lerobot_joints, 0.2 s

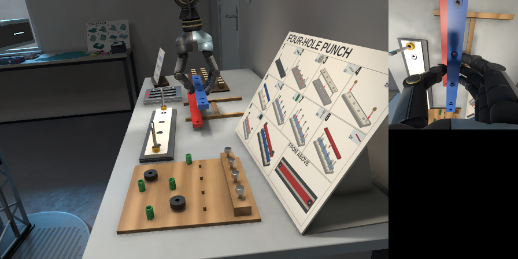R joints -20 49 -13 102 19 29 -10, 728 127 101, 4 1 -100, 99 10 4, 24, tips 0 -25 175, 30 23 178, 0 23 178, -30 23 178. Torso joints 591. Base. Camera 768 -801 360, -7 91 -40, 100 4 -8
{"j1.pos": -20.4, "j2.pos": 48.6, "j3.pos": -12.8, "j4.pos": 101.8, "j5.pos": 19.4, "j6.pos": 29.5, "j7.pos": -10.4, "grip.pos": 16, "thumb_x.pos": 0.0, "thumb_y.pos": -24.7, "thumb_z.pos": 175.2, "index_x.pos": 30.3, "index_y.pos": 22.8, "index_z.pos": 177.8, "middle_x.pos": 0.0, "middle_y.pos": 22.7, "middle_z.pos": 177.8, "ring_x.pos": -30.3, "ring_y.pos": 22.5, "ring_z.pos": 177.8, "t1.pos": 590.5, "forward.pos": 0.0, "left.pos": 0.0, "turn_left.pos": 0.0}

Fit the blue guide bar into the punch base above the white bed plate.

{"j1.pos": -18.6, "j2.pos": 45.3, "j3.pos": -13.6, "j4.pos": 107.5, "j5.pos": 20.5, "j6.pos": 28.5, "j7.pos": -14.0, "grip.pos": 6, "thumb_x.pos": 0.0, "thumb_y.pos": -1.7, "thumb_z.pos": 166.1, "index_x.pos": 30.3, "index_y.pos": 10.5, "index_z.pos": 173.3, "middle_x.pos": 0.0, "middle_y.pos": 10.4, "middle_z.pos": 173.3, "ring_x.pos": -30.3, "ring_y.pos": 10.3, "ring_z.pos": 173.2, "t1.pos": 590.9, "forward.pos": 0.1, "left.pos": 0.0, "turn_left.pos": 0.0}
